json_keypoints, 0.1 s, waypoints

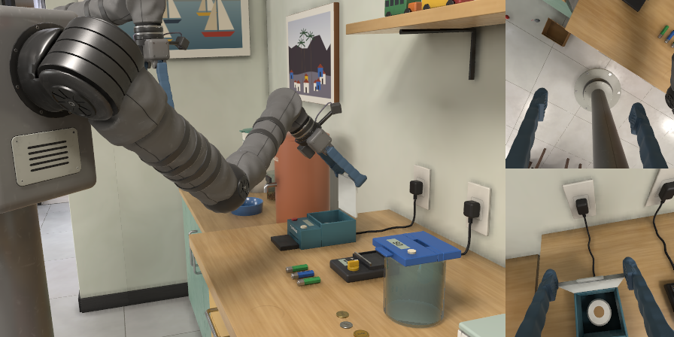R 765 -314 166, 51 -46 -73, -67 -75 0, 100. L 416 11 352, 0 0 -100, -35 -94 0, 124. Camera -421 -788 457, 82 53 -21, 54 -84 -4
{"right": {"points": [703.0, -258.8, 252.6, 804.6, -269.3, 165.7, 724.7, -358.4, 165.5]}, "left": {"points": [415.6, 10.4, 471.8, 390.5, -56.9, 351.7, 440.9, 78.0, 351.9]}}

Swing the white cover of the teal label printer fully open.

{"right": {"points": [717.0, -270.7, 250.6, 818.4, -283.4, 164.6, 739.5, -369.8, 164.0]}, "left": {"points": [415.6, 10.5, 471.8, 390.5, -56.9, 351.7, 440.9, 78.0, 351.9]}}
